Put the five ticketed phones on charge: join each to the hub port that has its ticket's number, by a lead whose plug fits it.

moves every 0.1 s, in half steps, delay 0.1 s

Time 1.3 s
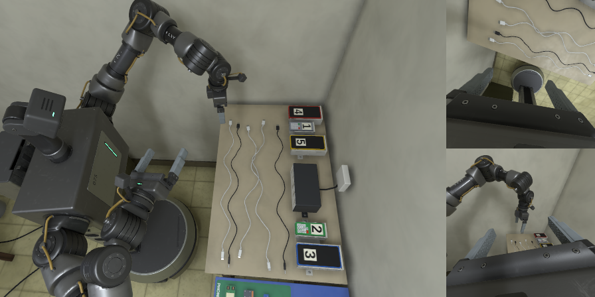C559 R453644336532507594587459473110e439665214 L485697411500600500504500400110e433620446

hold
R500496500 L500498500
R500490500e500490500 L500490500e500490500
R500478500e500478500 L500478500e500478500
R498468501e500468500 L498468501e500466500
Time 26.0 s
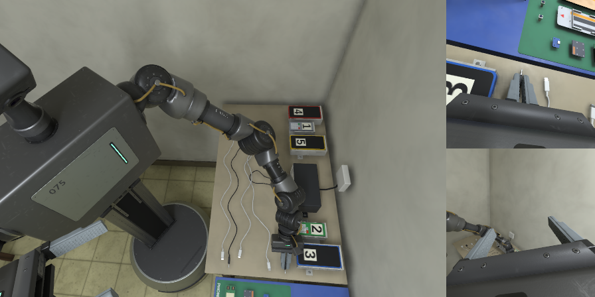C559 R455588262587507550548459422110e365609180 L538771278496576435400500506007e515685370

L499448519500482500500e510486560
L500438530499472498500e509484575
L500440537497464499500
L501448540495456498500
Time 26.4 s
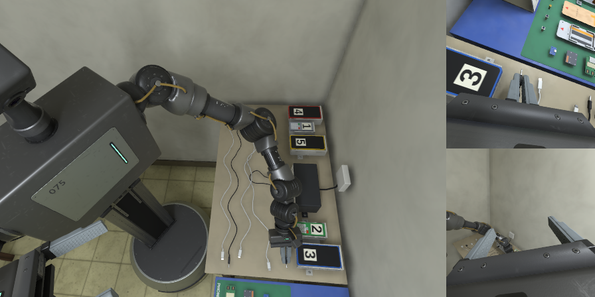C559 R455588262586507550548459422110e365609180 L538759284509576435401500487007e516683385

L506458540492452498500
L508466539492448498500
L510476540492446498500
L509484541495446498500
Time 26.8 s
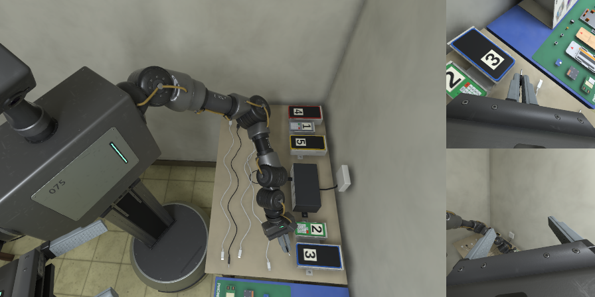C559 R455588262586507550548459422110e365609180 L540751292533572439412500453007e512685397

L509490545497444499500
L507496546500444500500e476520511
L508502548503446501500
L508506548504446503500
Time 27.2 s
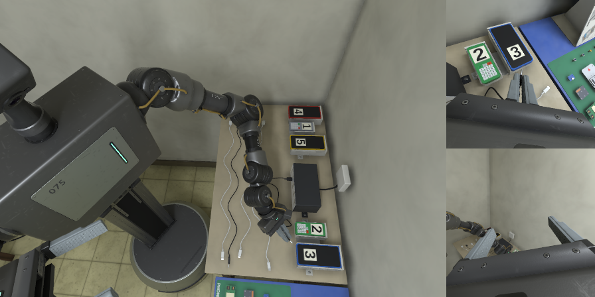C559 R455588262587507550548459422110e365609180 L541750302553572456437499423007e507689401

L505510547504444503500
L503514546502444504500
L502516542502448504500
L504516537502454504500
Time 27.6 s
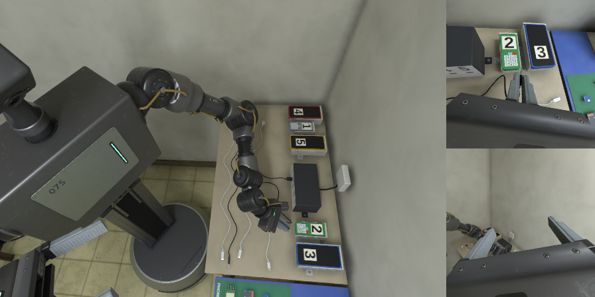C559 R455588262587507550548459422110e365609180 L542753312564574480471499404007e503694398

L502516529504464503500
L501512518502476504500
L501506511501486502500
hold
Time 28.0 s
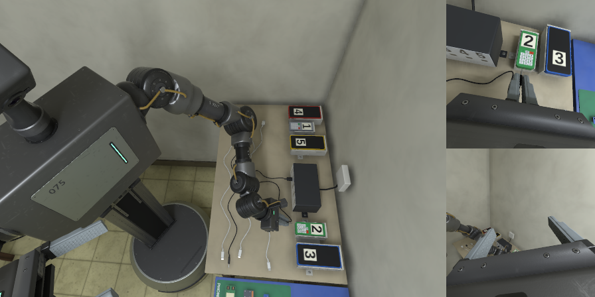C559 R455588262587507550548459422110e365609180 L542755316565576494490500400007e501696395

hold
hold
hold
hold
L500506496
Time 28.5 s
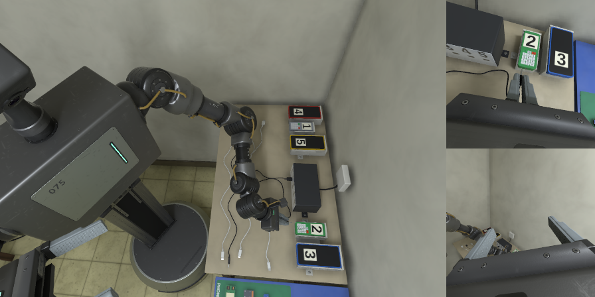C559 R455588262587507550548459422110e365609180 L543755316565576494491500400007e502696394

L501516493
L500524488
L502526487
L505524488e502504483
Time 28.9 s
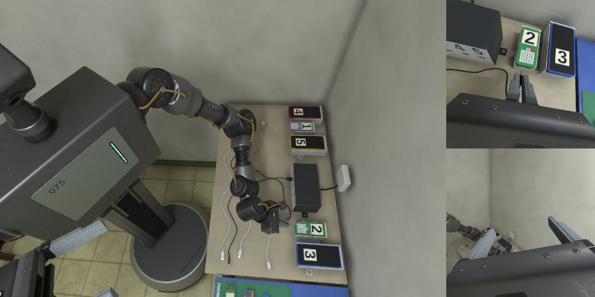C559 R455588262587507550548459422110e365609180 L543759314565576494491500400007e501697391

L504522491
L506514494
L505506497
L508502498
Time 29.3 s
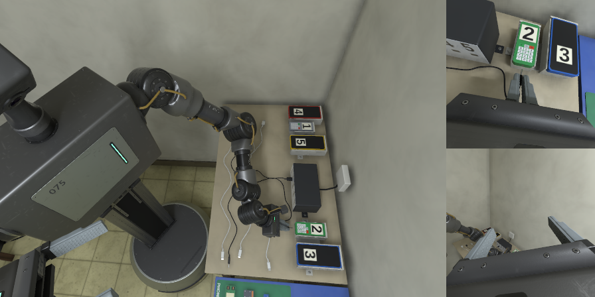C559 R455588262587507550548459422110e365609180 L544763313565576494491500400007e501698389

L511500499
L515500499
L518500499
L520500498
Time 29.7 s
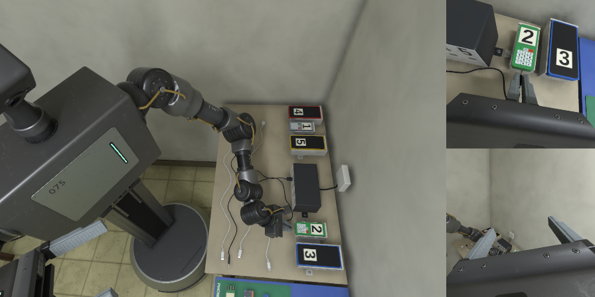C559 R455588262587507550548459422110e365609180 L547763312565576494491500400007e501698389

L522500499
L524500498
L527500499
hold
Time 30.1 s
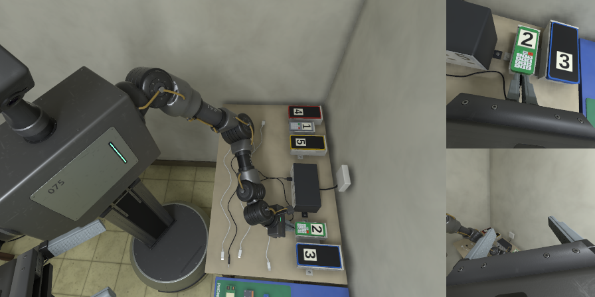C559 R454588263587507550548459422110e365609180 L549763312564576494490500400007e499699388

L520500498
hold
hold
L511500499
L506500499
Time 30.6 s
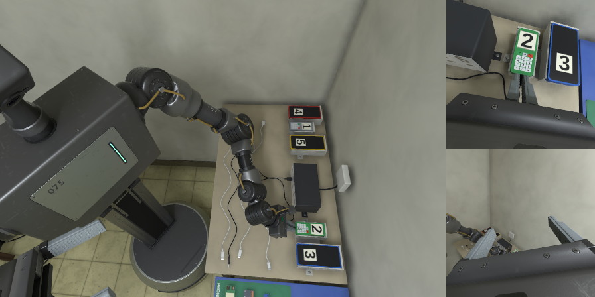C559 R454588262587507550548459422110e365609180 L549763312564577494491500400007e499699388

L502500499
L498500501
hold
hold
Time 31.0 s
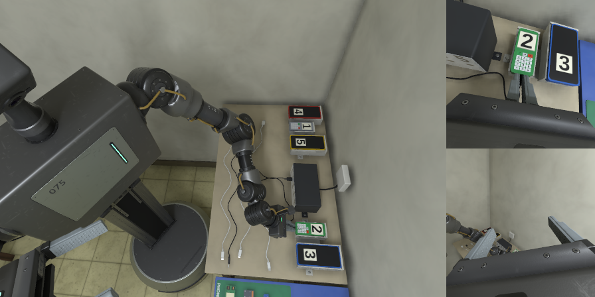C559 R455588262587507550548459422110e365609180 L549763312565576494491500400007e500698388

hold
L498500501500500500520
hold
hold
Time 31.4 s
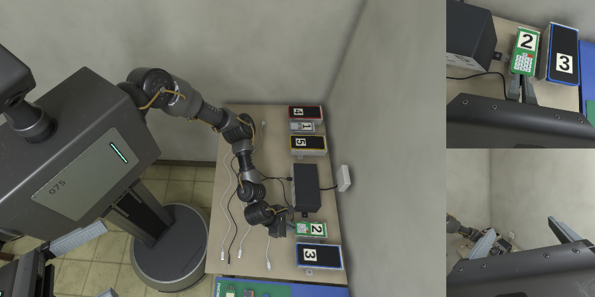C559 R455588262586507550548459422110e365609180 L549763312565576494491500400013e500698388

hold
hold
hold
L499496498
L497490499
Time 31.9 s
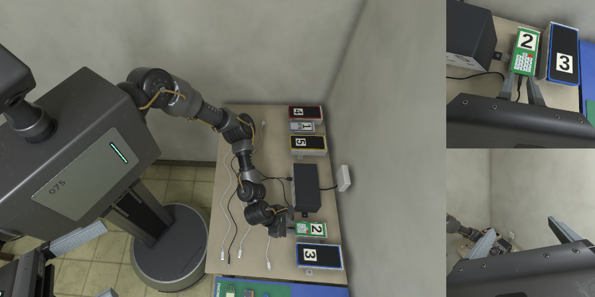C559 R455588262587507550548459422110e365609180 L549763312565576494491500400027e500698388

L494480501
L490470508500498500500
L487454518500492496500
L488440536501486493500
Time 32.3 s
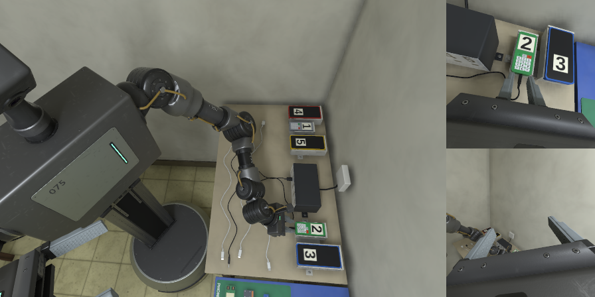C559 R455588262587507550548459422110e365609180 L547756314566575495493500400027e502697391

L490436560500480491500
L490442585500472488500
L490454608500468488500
L490470624502466492500
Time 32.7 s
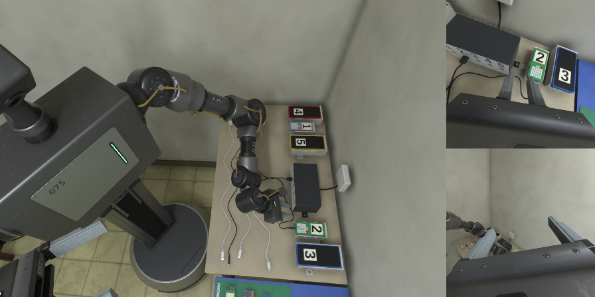C559 R455588262587507550548459422110e365609180 L545744330571570507510499401027e513683399

L487484630502464495500
L486492633502464495500
L485498636503466496500
L486500637503466496500
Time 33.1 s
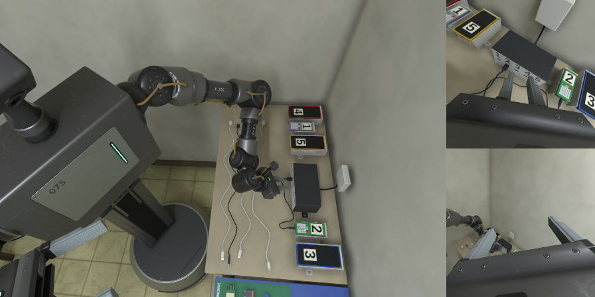C559 R455588262586507550548459422110e365609180 L542742357569568525534500406027e514674412

L484500634503466496500
L483500632501466497500
L483500632502466499500
L483498632502468499500
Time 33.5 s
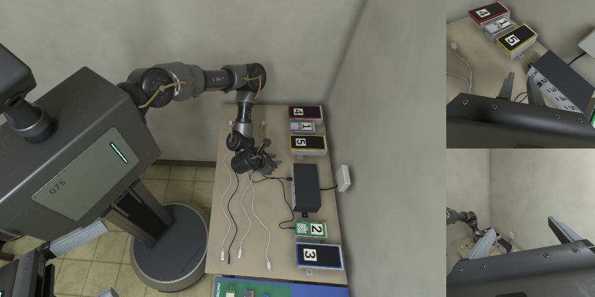C559 R455588262586507550548459422110e365609180 L539742385562566542556500417027e509667426

L482500630500468500500
L482500630500468500500
L483506623498468501500
L485514615496468502500
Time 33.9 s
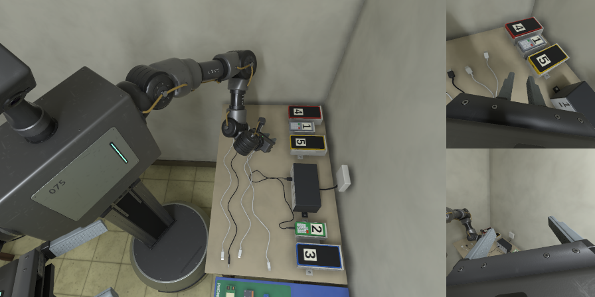C559 R455588262586507550548459422110e365609180 L535742412551567554573499432027e501664438

L485524593496474505500e431552524
L489526563496482505500e414562522
L494524544496486502500e405568518
L497522536496488502500e403570505
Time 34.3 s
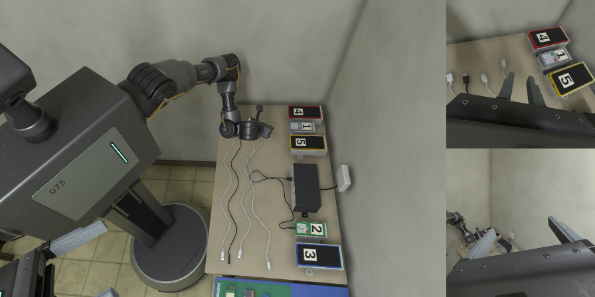C559 R455588262586507550548459422110e365609180 L533747427540571558583499444027e484676442

L496522534496488502500e403576489
L496524534496488502500e399582473
L495528537495488503500e392590452
L496538543493484504500e391596430
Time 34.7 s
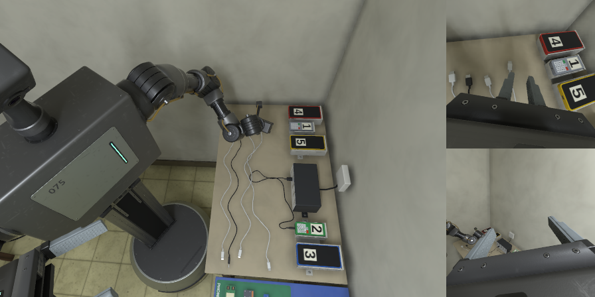C559 R455588262586507550548459422110e365609180 L532751434533574559588499452027e463693438

L495548549493482504500e409586413
L494550544493482504500e444566414
L499548535495482503500e479546427
L504538523496486502500e500528450
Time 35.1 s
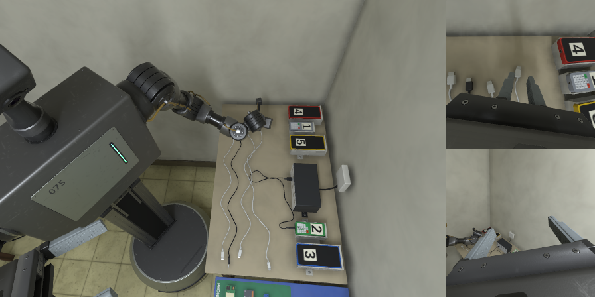C559 R455588262587507550548459422110e365609180 L531761444522577559594500465027e450707422

L503526510498492501500e506516469
L503516501500496500500
L502506499
hold
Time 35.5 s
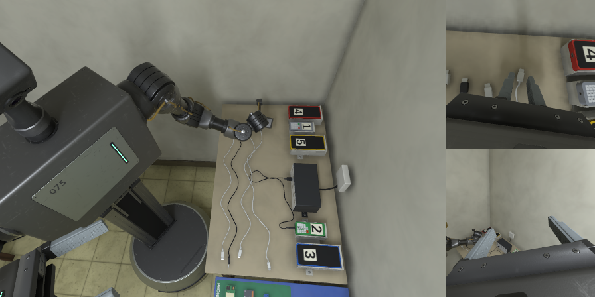C559 R455588262586507550548459422110e365609180 L531764446519578560595501469027e451709418

hold
hold
hold
L501504502
L502510504
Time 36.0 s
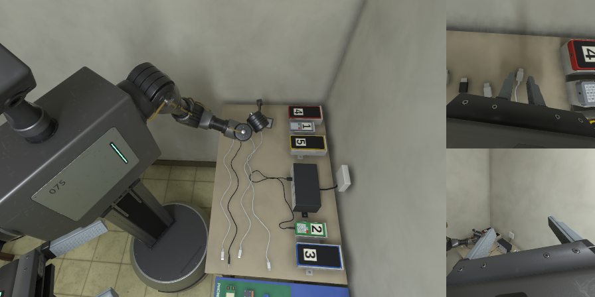C559 R455588262587507550548459422110e365609180 L532765446519578560595500469027e451709417

L503518505
L504524507
L504528507
L505526509499500498500
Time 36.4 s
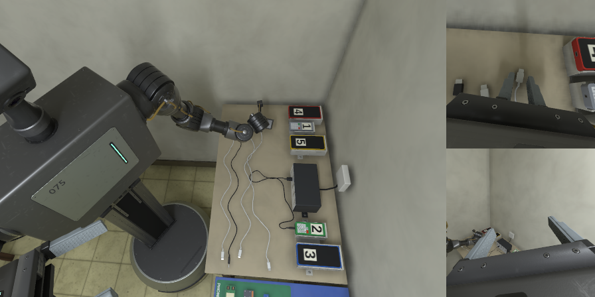C559 R455588262587507550548459422110e365609180 L532769447519578560595500469027e451711413

L502522508
L500512504
L501506502
L500502500
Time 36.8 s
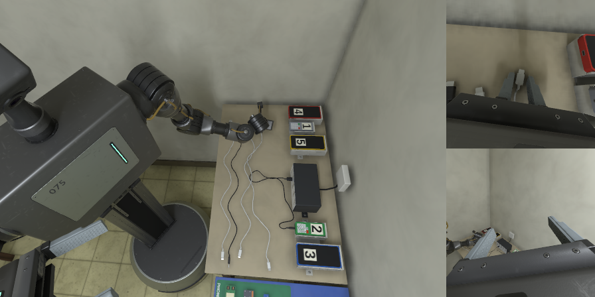C559 R455588262587507550548459422110e365609180 L533772449520578560595500469027e451712410

hold
hold
L500500500500500500473
hold
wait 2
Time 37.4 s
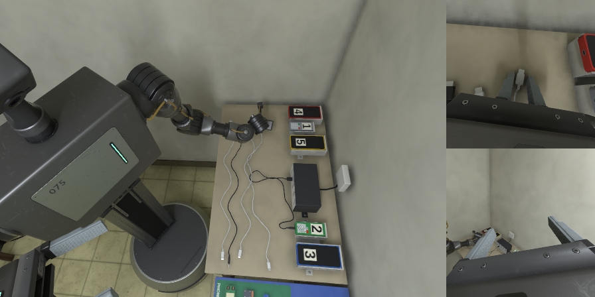C559 R455588262587507550548459422110e365609180 L533773449520578560595500469016e451713410

hold
hold
L500496500
L500490500500502500500
L501478497500506500500
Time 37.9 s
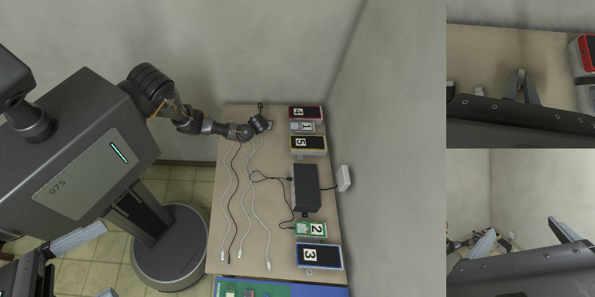C559 R455588262587507550548459422110e365609180 L533772449520578560595500469015e451712410

L502464492500510500500
L505446479502516499500
L508432464504522498500
L511428449505526497500e503458576
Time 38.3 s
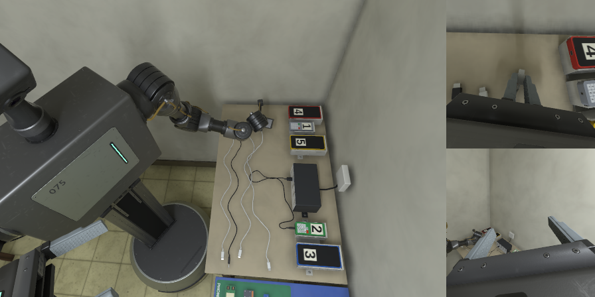C559 R455588262587507550548459422110e365609180 L534763445526577558592499460015e447709418

L513432440509528495500e530444588
L513440436511528494500e570428591
L511454437509526495500e602416583
L511470444507520496500e626402568
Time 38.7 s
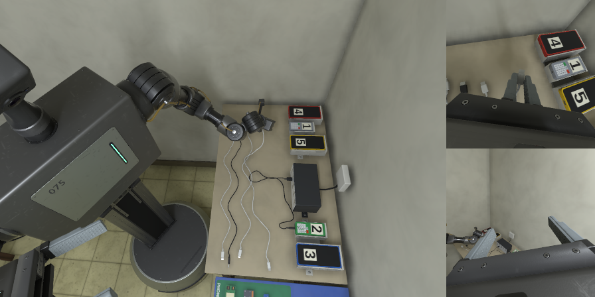C559 R455588262587507550548459422110e365609180 L536750433541572556582499442015e460695436

L510478447505518497500e640390551
L508476452505518497500e637386530
L505476447504518498500e618396511
L509478420504526498500e604408494
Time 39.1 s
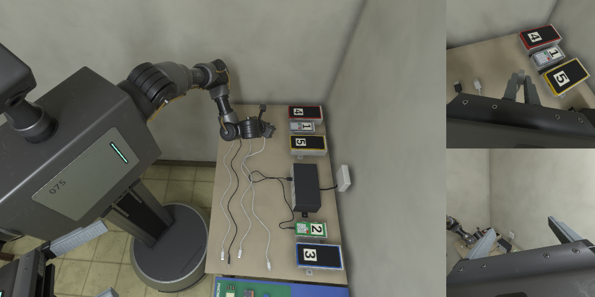C559 R455588262587507550548459422110e365609180 L538745422550568553573500432015e488672443

L511484391502534499500e591428475
L514490372500540500500e574456464
L512496364497540504500
L511500362497540504500
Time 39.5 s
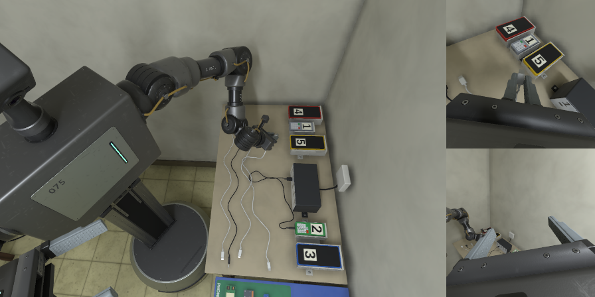C559 R455588262587507550548459422110e365609180 L541742400563566541554501416015e504662436

L512500359496542505500
L515502360497542506500
L511508362498542508500
L512518368498542508500
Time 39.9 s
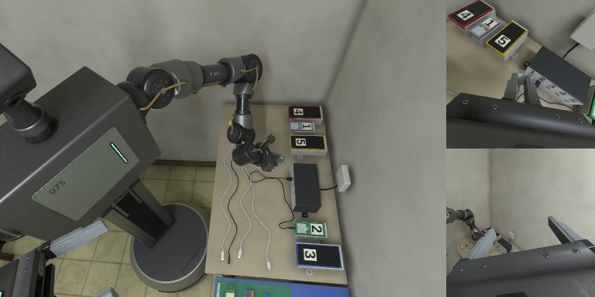C559 R455588262587507550548459422110e365609180 L543743372568570521528501404015e508669426

L513530377497542511500
L508542398498538513500
L506546424499532510500e423592476
L505538447498522508500e446562477
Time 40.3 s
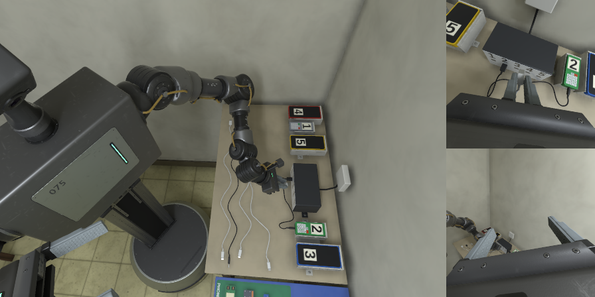C559 R455588262587507550548459422110e365609180 L545750348566576501500501400015e495689420

L502528467498514505500e468536483
L503512485e486514492
Le494506497
hold
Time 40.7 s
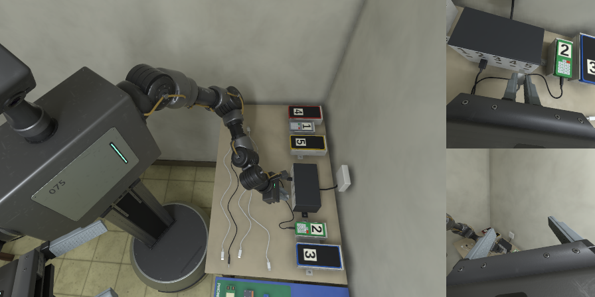C559 R455588262587507550548459422110e365609180 L545755342563578495491500400015e491694417

hold
hold
hold
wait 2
L501508497
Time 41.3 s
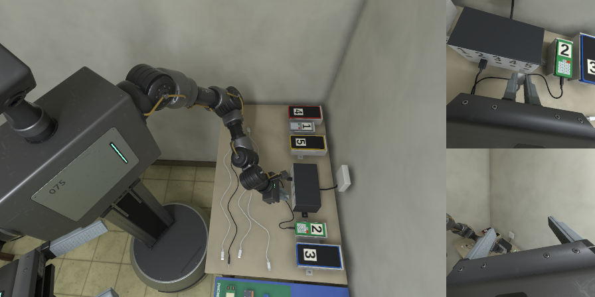C559 R455588262587507550548459422110e365609180 L545755342563578495491500400015e491694418

L502516492
L502524487
L503528485
L502526487
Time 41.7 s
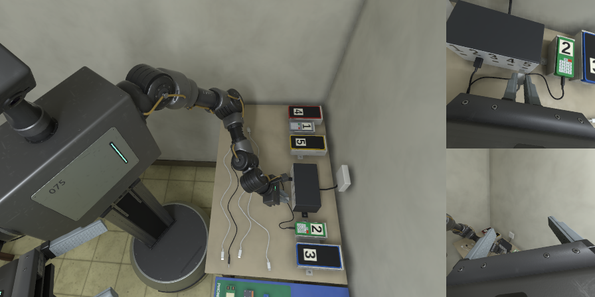C559 R455588262587507550548459422110e365609180 L546759340563578495491500400015e491695414

L503522489
L505514493
L507506496e502500495
L511502499e504500498
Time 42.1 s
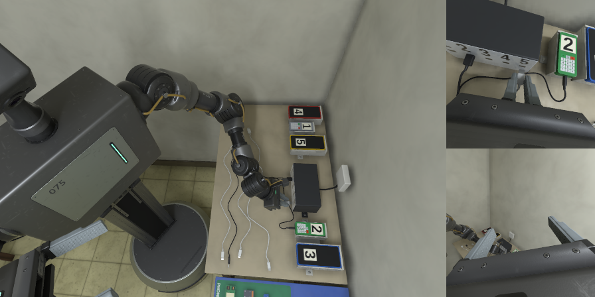C559 R455588262587507550548459422110e365609180 L547763338563578495491500400015e492697412

L513500500e502500499
L513500500
L513498500
L516500500500500500500
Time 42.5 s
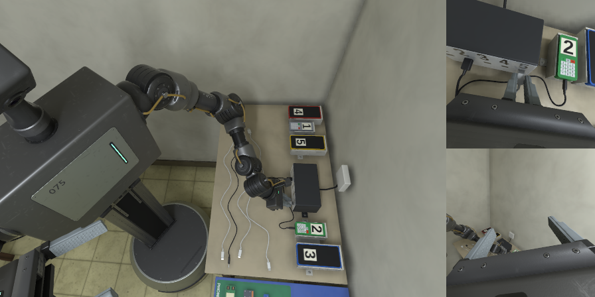C559 R455588262587507550548459422110e365609180 L549763338563578495491500400015e492697411

L520500498
L524500498
L526500497499500498500
L526500497
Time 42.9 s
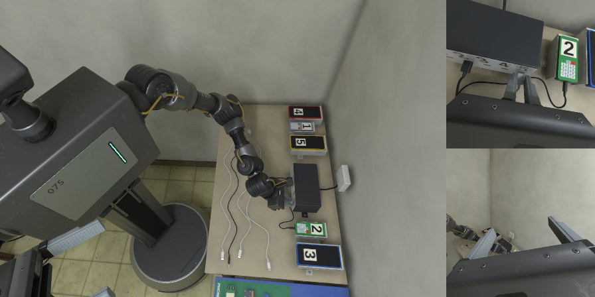C559 R454588262587507550548459422110e365609180 L551763338562578495491501400015e491698410

hold
hold
hold
L511500499
L506500499
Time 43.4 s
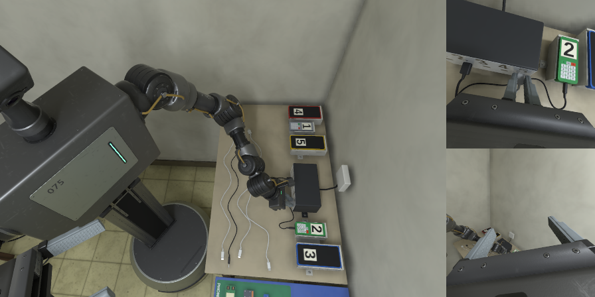C559 R454588263587507550548459422110e365609180 L551763338561579495491501400015e491698410

L502500499
L497500499
hold
L497500499
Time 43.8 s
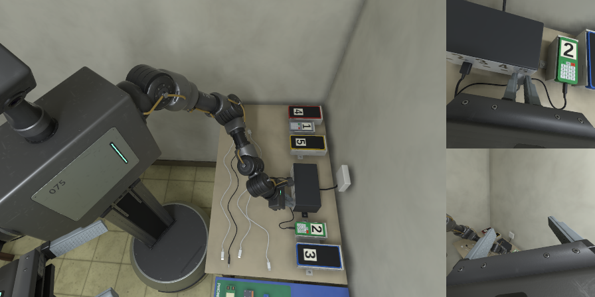C559 R455588262587507550548459422110e365609180 L551763338563578494491500400015e491697411

hold
hold
L497500499500500500512
hold
hold
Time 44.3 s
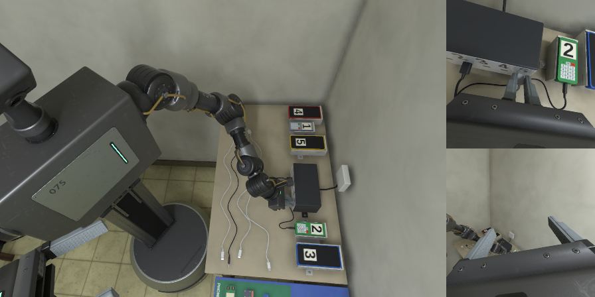C559 R455588262586507550548459422110e365609180 L551763338563577494491500400017e492697411

hold
hold
hold
L498496501
L496492502
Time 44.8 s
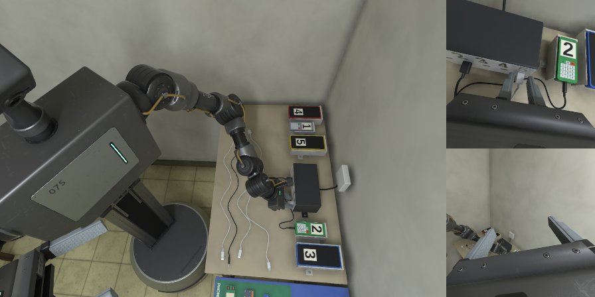C559 R455588262587507550548459422110e365609180 L550763338563578494491500400027e491697411

L493482504
L489470506500498500500
L485456515501490497500
L484446529502480495500
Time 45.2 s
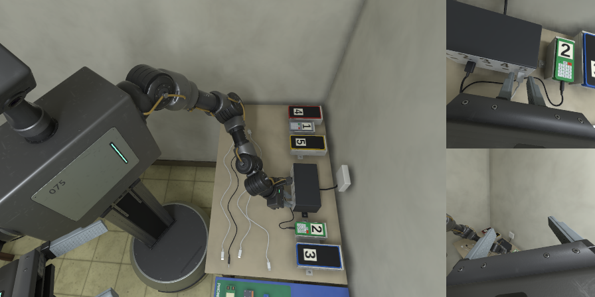C559 R455588262587507550548459422110e365609180 L549758338563578495492500400027e492695414

L482442546500470491500
L479446566500458491500
L478454585501450490500
L473466597504446491500e550436512
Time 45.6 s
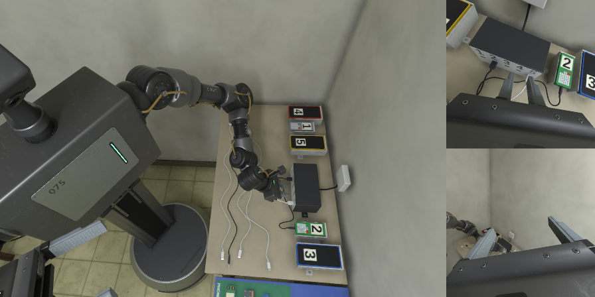C559 R455588262587507550548459422110e365609180 L544746349567574511516500401027e506681416

L471478605504446491500
L466490610503444494500
L465496610502444495500
L464500609503446496500
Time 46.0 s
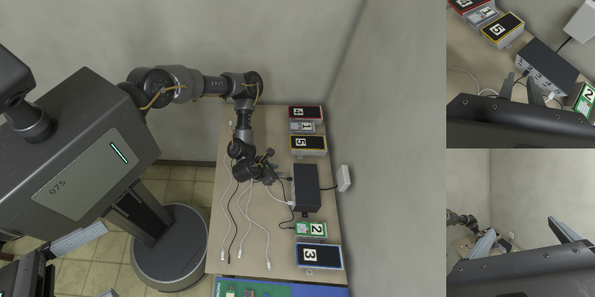C559 R455588262586507550548459422110e365609180 L538742371561570537552499415027e507675422

L464500609504446498500
L462500610502444499500
L466500596502450499500
L472502574502462499500
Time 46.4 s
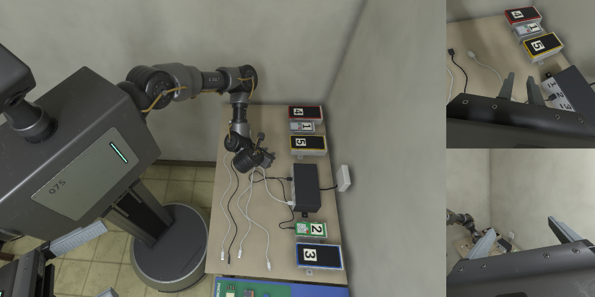C559 R455588262586507550548459422110e365609180 L531742393543569558581499441027e502674429

L478502555500470500500e478502521
L480502547498474501500e452518533
L478508555498470501500e425532541
L471520573496460500500e414536538
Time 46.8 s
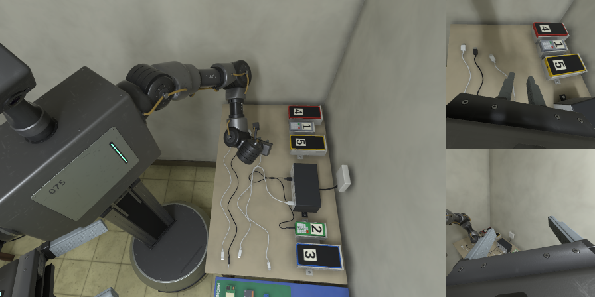C559 R455588262586507550548459422110e365609180 L526743405529570566592499460027e493677436

L467534582491452500500e416538525
L469548576485450501500
L471558568483452502500
L474560562485454501500
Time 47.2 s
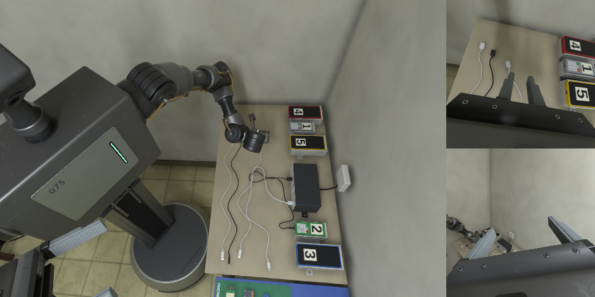C559 R455588263586507550548459422110e365609180 L520751421506575565600499493027e475686439

L478556551491460500500
L483550539495468498500
L489540526497476499500
L494526515499484498500
